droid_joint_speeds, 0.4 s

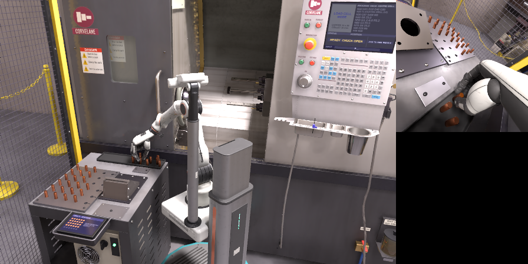R joints 10 9 114 35 62 -119, 571 68 898, 4 7 -100, 49 87 8, 7, tips 22 51 176, 34 79 178, 9 80 178, -14 57 94, -30 56 84. Torso joints 411. Base. Camera -1005 972 1863, 68 -61 -40, -66 -75 1

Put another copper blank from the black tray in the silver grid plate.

[-0.01, -0.10, -0.07, -0.14, 0.13, 0.13, 1.00, 0.000, 0.006, -0.003, -0.001, -0.004, -0.001, 0.000, -0.004, 0.000, 0.000, -0.002, -0.012, 0.003, 0.003, -0.013, 0.000, 0.000, 0.000, 0.000]
